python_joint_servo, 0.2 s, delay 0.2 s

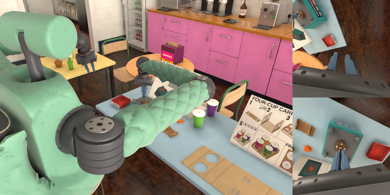R joints 85 6 -95 81 -94 84 -131, 781 215 187, 1 0 -100, -44 90 -1, 4. L joints 126 85 -119 135 -100 87 -83, 568 454 361, 28 12 -95, -72 68 -13, 24. Torso joints 712. Base. Camera -211 -656 946, 65 56 -51, 65 -76 -1
right.servo_j([1.492, 0.103, -1.654, 1.415, -1.649, 1.464, -2.283])
right.gripper.move(0.004)
left.servo_j([2.197, 1.479, -2.069, 2.351, -1.743, 1.526, -1.445])
left.gripper.move(0.024)
torso.move(0.712)
base.move(0.000, 0.000, 0.000)

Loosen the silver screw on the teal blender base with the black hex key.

right.servo_j([1.476, 0.112, -1.631, 1.416, -1.657, 1.481, -1.386])
right.gripper.move(0.000)
